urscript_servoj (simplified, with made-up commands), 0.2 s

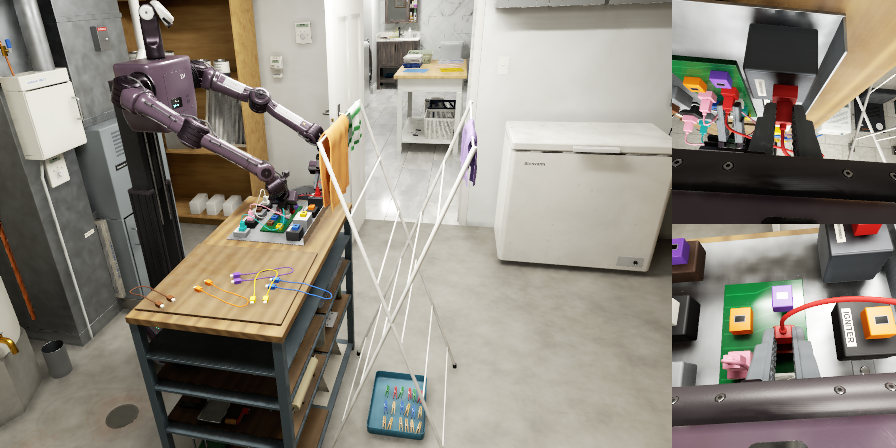R joints 66 8 -114 38 -25 40 -137, 568 29 45, -6 70 -71, 100 9 0, 15. L joints 68 16 -123 20 -15 64 -128, 648 166 87, 5 -71 -70, 100 7 0, 15. Torso joints 875. Base. Camera 1359 -1684 848, -29 85 -43, 95 31 -4
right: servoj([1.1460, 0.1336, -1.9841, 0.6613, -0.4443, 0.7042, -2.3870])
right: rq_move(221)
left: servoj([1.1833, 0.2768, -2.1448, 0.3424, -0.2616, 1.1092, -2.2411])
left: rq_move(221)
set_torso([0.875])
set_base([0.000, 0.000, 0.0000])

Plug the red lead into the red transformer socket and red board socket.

right: servoj([1.1465, 0.1341, -1.9822, 0.6639, -0.4451, 0.7035, -2.3855])
right: rq_move(255)
left: servoj([1.1740, 0.2669, -2.1466, 0.3233, -0.2558, 1.1060, -2.2353])
left: rq_move(255)
set_base([0.000, 0.000, -0.0003])
